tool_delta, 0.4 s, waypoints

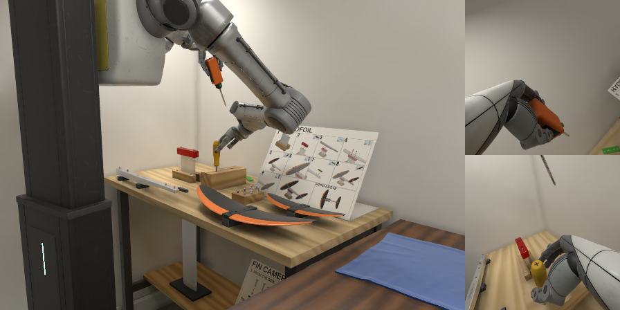R -59 225 1457, -71 71 3, 4 0 100, 49, tips 13 18 134, 26 84 135, 6 83 135, -11 43 72. L -78 -92 1571, 30 92 26, -81 39 -44, 36, tips 14 -23 134, 25 -75 135, 7 -76 136, -12 -70 131. Base. Camera 391, 0 17 99, 100 0 0

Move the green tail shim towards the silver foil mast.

R495500506500499500498t500502500i500500500m500498500r500500500 L500500499500500500485t503463487i498520494m499515494r500503499 B500500500
